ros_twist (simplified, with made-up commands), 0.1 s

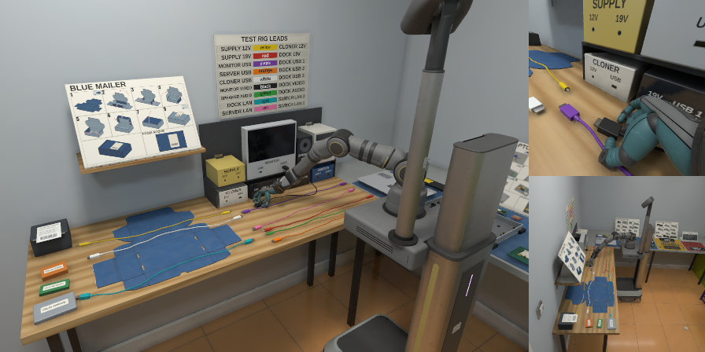R 590 308 -5, -13 56 -82, 97 23 0, 18, tips 14 18 90, 14 61 91, 5 37 62. Base. Camera -615 1004 753, 78 -47 -40, -52 -85 -1

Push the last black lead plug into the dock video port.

twist: {linear: {x: 0.000, y: 0.000, z: 0.000}, angular: {x: 0.00, y: 0.00, z: 0.00}}
gripper: {position: 0.019}
thumb: {thumb_x: 0.000, thumb_y: 0.000, thumb_z: 0.000}
index: {index_x: 0.000, index_y: 0.000, index_z: 0.000}
middle: {middle_x: 0.000, middle_y: 0.000, middle_z: 0.000}
cmd_vel: {linear: {x: 0.000, y: 0.000}, angular: {z: 0.00}}
